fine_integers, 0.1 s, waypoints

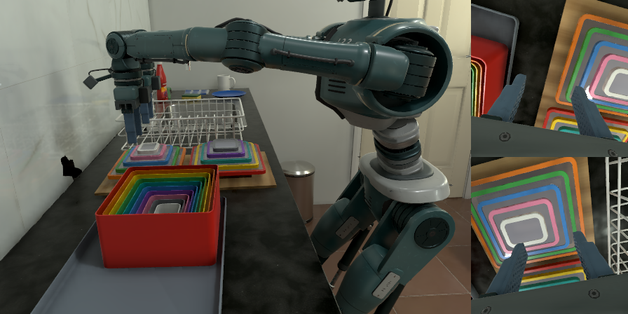R 622 -125 161, 0 -1 -100, 2 -100 1, 58. L 619 62 161, -1 0 -100, 2 -100 0, 57. Base. Camera 393 974 415, -2 -94 -33, -100 3 -3
62249,-12501,16104,31354,260,-69,5780,61869,6156,16116,31412,284,-99,5748,0,0,0

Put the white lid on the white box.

62248,-12464,16111,31347,260,-69,5780,61835,6230,16149,31406,285,-99,5748,0,-2696,0
